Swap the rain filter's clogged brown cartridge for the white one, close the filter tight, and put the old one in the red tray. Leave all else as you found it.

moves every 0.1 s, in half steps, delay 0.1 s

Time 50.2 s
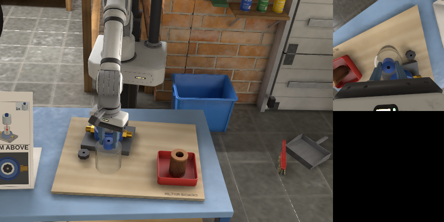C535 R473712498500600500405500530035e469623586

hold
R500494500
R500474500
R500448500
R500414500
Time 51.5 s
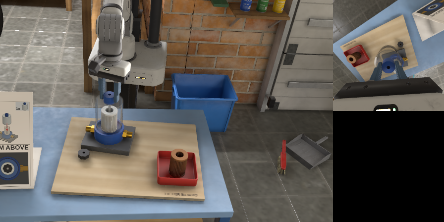C535 R472667512500600500405500530034e468603605

R489478605
R491494585
R495498559
R498500529
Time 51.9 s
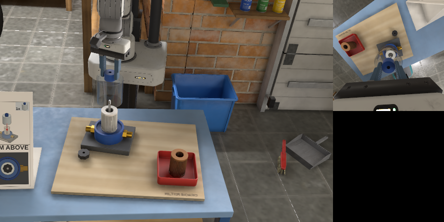C535 R470664528500600499405500530034e467592621

hold
hold
hold
R500518500
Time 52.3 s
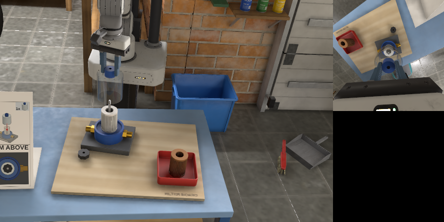C535 R470665530500600500405500530034e467592623

R499542503
R501572502
R500588500
R500588500
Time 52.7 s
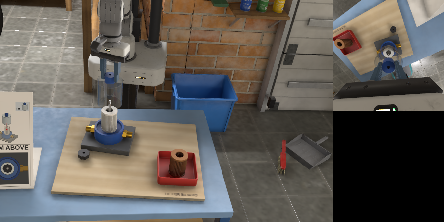C535 R470675530500600500405500530034e467593620

R498578501
R499562503
R501550502
R501542502
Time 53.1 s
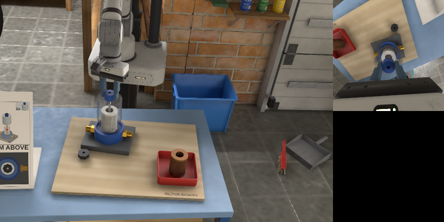C535 R470692530500600500405500530034e467595616

R500536500
R500528500
R500522500500500500515
hold
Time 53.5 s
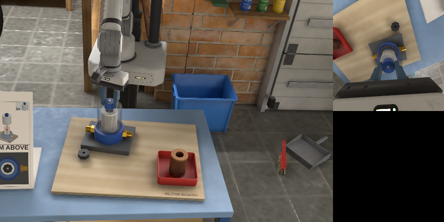C535 R470698530500600500405500530034e467597613

hold
hold
R500500500
hold
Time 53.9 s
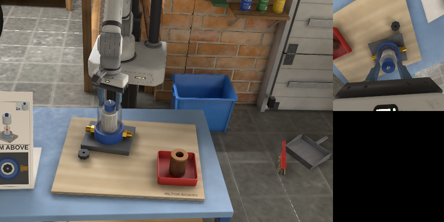C535 R470699530500600500405500530049e467597613

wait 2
R500478500
R497454499
R491432489
R481432476500500500507
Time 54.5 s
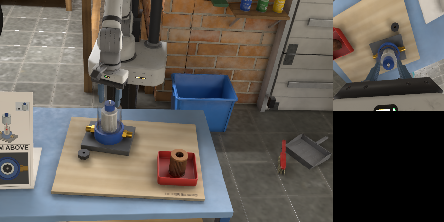C535 R469689529500600500405500530049e467596616

R466452452
R452484436
R444522426
R445548428
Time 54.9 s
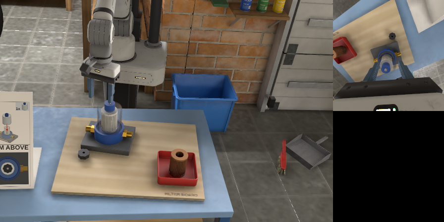C535 R459687516500600500405500530056e464601608

R454572439
R465588454
R475602467
R484606479
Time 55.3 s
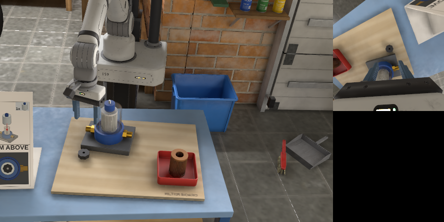C535 R453703508500600501405500530056e460612595

R490604487
R495596493
R497574497
R499552498
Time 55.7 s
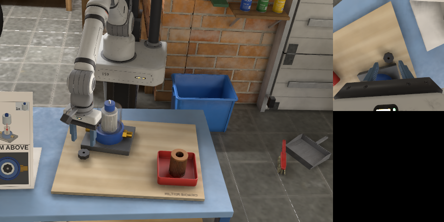C535 R451722506500600500405500530056e459620588

R500526500
hold
hold
hold
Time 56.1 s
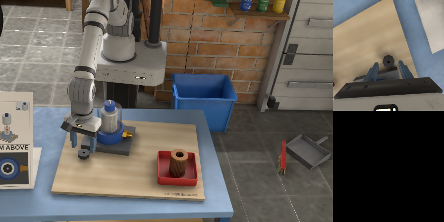C535 R451726506500600500405500530056e459621587

hold
R500518500500500500495
R501536502
R499542503
R500532500
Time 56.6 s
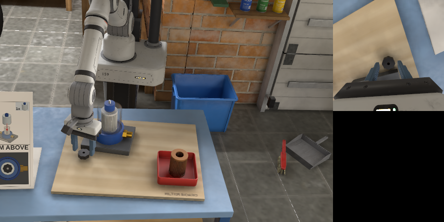C535 R451731506500600500405500530051e458624585

R500518500
R500508500
hold
hold
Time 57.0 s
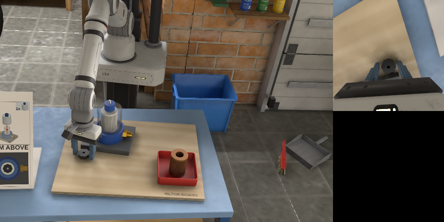C535 R451734506500600500405500530051e458625584

hold
R500498500500500500460
R500498500500500500460
R500500500500500500460
R500500500500500500460
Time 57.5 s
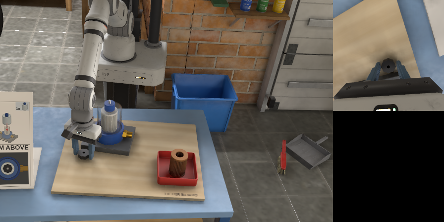C535 R451734506500600500405500530037e458625584

hold
hold
R500496500
R500478500
R501454502
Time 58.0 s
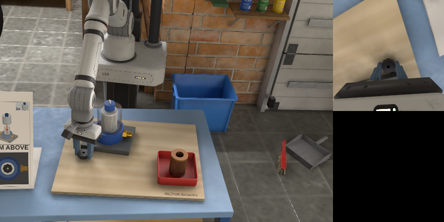C535 R451732506500600500405500530036e458624585

R502422504
R505402507
R509392511500498500500
R514392518
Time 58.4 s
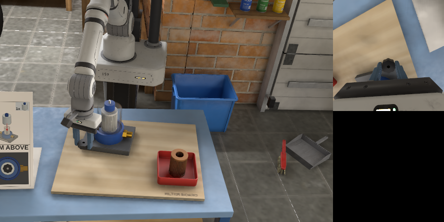C535 R452714507500600500405500530036e459616592

R520396526500496500500
R526400535500494500500
R537412549502494499500
R546426561502492499500
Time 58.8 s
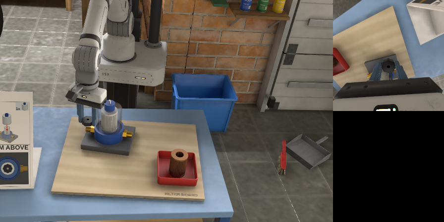C535 R456696512500600499404500527036e462605602

R553448571502492499500
R556466574500490500500
R546484561500492500500
R532494543502494499500
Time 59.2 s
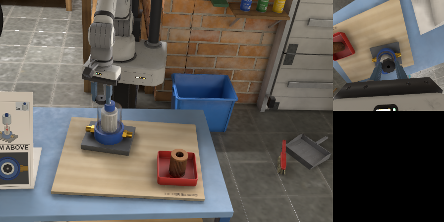C535 R468686528500600499402500521036e466596616

R516502521
hold
R500500500
hold
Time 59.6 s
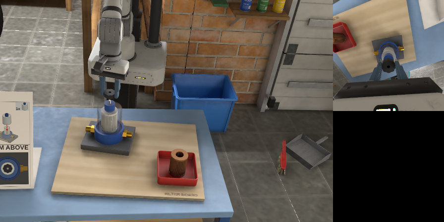C535 R470686530500600500402500520036e467595618

hold
R500506500
R500512500
R500516500
R500516500
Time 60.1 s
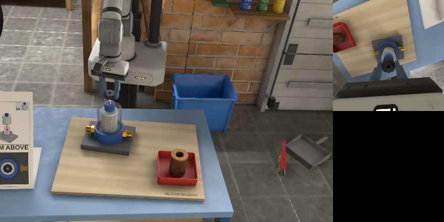C535 R470688530500600500402500520036e467595617

R500516500498500501500
R498516501
hold
R500502500
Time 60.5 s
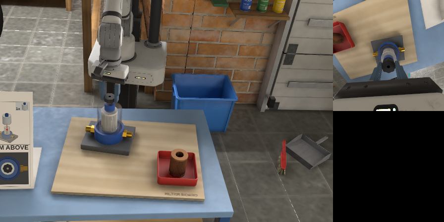C535 R470691530500600500402500520036e467595616

hold
hold
R500502500500550500500
R500502500500600500500
R500502500499626498500
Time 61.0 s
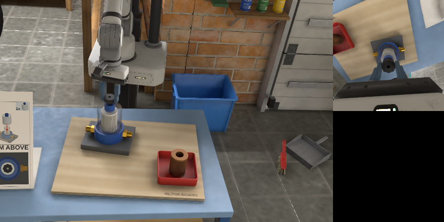C535 R470691530500600500408500540036e467595616

R500502500499628498500
R500502500499630498500
R500502500499630498500
R500502500499630498500
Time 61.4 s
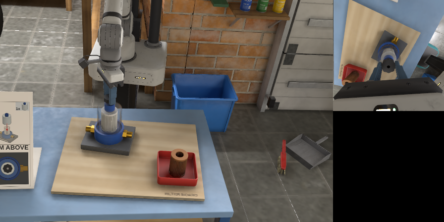C535 R470691530499600500474500596036e467595616

R500502500499630498500
R500502500499628498500
R500502500499628498500
R500502500499630498500
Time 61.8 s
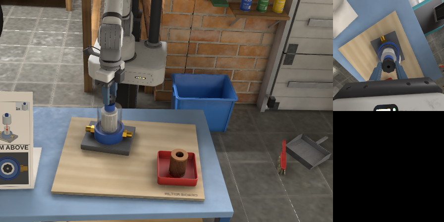C535 R470691530499600500559500581036e467596616

R500502500499630498500
R500502500499630498500
R500502500500630500500
R500502500500630500500
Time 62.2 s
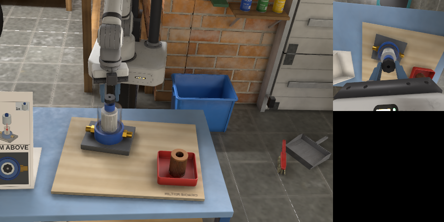C535 R470691530500600501600500504036e467596616

R500502500500628500500
R500502500500628500500
R500502500500630500500
R500502500500630500500
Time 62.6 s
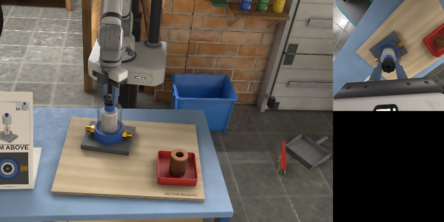C535 R470691530500600501566501425036e467596616

R500502500500630500500
R500502500500630500500
R500502500500630500500
R500502500500628500500
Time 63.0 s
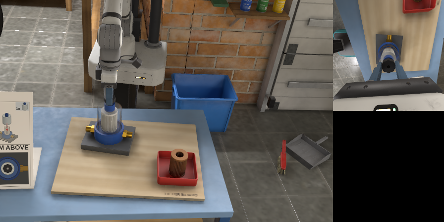C535 R470691530500600500481500402036e467596616

R500502500500628500500
R500502500500630500500
R500502500500622500510
R500502500500580500500
